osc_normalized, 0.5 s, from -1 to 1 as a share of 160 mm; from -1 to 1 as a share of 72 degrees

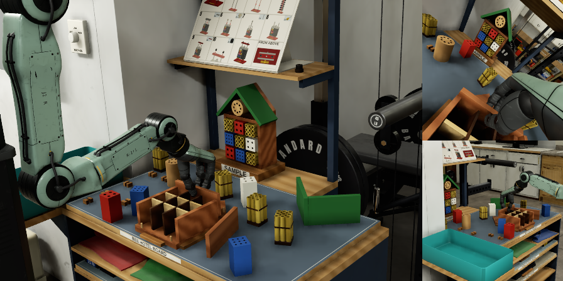R 511 38 813, 3 0 -100, 100 6 3, 7, tips 20 44 148, 30 69 150, 9 69 150, -14 52 67. Base. Camera -470 -1147 1473, 63 71 -32, 73 -68 -6

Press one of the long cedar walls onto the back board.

[0.003, -0.005, -0.080, 0.000, 0.000, 0.000, 1.00, 0.000, 0.000, 0.000, 0.000, 0.000, 0.000, 0.000, 0.000, 0.000, 0.000, 0.000, 0.000, 0.000, 0.000, 0.000]
